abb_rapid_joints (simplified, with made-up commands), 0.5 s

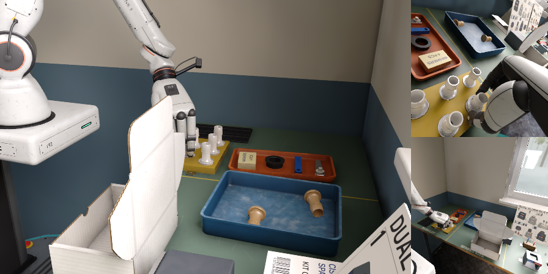R joints -38 17 133 -76 53 133, 483 150 44, 11 4 -99, 57 -82 3, 22, tips 21 35 177, 22 93 178, 9 64 89, -14 60 79, -31 59 72. Torso joints 449. Base. Camera 866 -813 478, -30 88 -36, 95 33 0
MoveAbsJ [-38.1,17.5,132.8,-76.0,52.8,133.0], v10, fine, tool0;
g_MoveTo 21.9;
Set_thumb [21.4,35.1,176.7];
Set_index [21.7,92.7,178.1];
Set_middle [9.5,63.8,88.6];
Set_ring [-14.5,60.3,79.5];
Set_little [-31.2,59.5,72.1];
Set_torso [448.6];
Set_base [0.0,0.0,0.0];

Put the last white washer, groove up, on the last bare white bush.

MoveAbsJ [-38.1,18.5,132.8,-76.8,52.2,134.5], v20, fine, tool0;
g_MoveTo 6.5;
Set_thumb [21.6,37.5,176.0];
Set_index [22.1,90.0,177.7];
Set_ring [-14.8,60.4,79.4];
Set_little [-30.4,59.0,72.5];
